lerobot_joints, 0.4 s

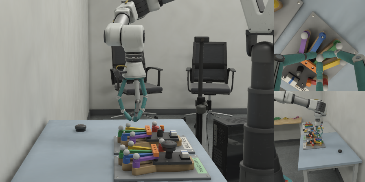R joints 65 44 -86 77 -105 73 -20, 549 -227 110, -1 0 -100, -57 -82 1, 15, tips 0 -13 199, 13 7 199, -12 8 199. Torso joints 531. Base. Camera 1692 800 458, -74 -66 -16, -66 75 0
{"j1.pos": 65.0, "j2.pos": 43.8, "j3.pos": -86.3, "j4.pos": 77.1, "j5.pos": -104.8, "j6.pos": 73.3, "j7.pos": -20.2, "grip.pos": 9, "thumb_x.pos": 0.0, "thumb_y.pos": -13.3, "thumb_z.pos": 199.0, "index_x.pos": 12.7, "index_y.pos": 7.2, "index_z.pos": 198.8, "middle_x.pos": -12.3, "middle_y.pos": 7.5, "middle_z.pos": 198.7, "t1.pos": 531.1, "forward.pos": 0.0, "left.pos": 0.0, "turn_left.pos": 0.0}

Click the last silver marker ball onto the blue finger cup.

{"j1.pos": 65.3, "j2.pos": 40.2, "j3.pos": -85.4, "j4.pos": 67.4, "j5.pos": -103.7, "j6.pos": 72.5, "j7.pos": -26.5, "grip.pos": 0, "thumb_x.pos": 0.0, "thumb_y.pos": -10.8, "thumb_z.pos": 198.1, "index_x.pos": 8.7, "index_y.pos": 4.9, "index_z.pos": 197.3, "middle_x.pos": -8.4, "middle_y.pos": 5.9, "middle_z.pos": 197.6, "t1.pos": 531.1, "forward.pos": 0.1, "left.pos": 0.0, "turn_left.pos": 0.0}
